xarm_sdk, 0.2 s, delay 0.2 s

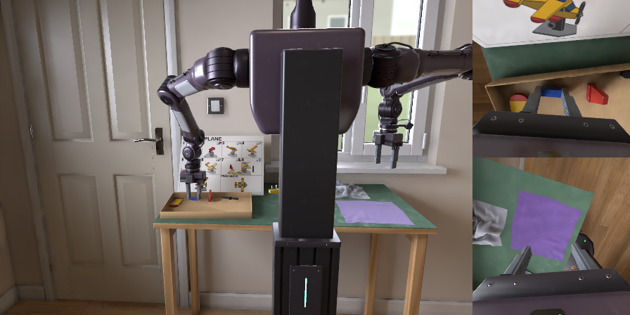R 366 -371 213, -1 0 -100, -94 -34 1, 76. L 493 417 19, 0 0 -100, -17 -98 0, 37. Base. Camera -915 117 514, 97 7 -21, 7 -100 -1
right.set_servo_cartesian([365.6, -371.3, 213.3, 179.7, 0.3, -70.1])
right.set_gripper_position(589)
left.set_servo_cartesian([492.7, 416.8, 19.3, 179.8, 0.3, -9.9])
left.set_gripper_position(286)
base.move(0.0, 0.0, 0.0)

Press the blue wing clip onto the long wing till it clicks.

right.set_servo_cartesian([365.5, -371.1, 213.4, 179.7, 0.3, -70.1])
left.set_servo_cartesian([490.0, 402.7, 81.2, 179.8, 0.2, -7.7])
left.set_gripper_position(11)
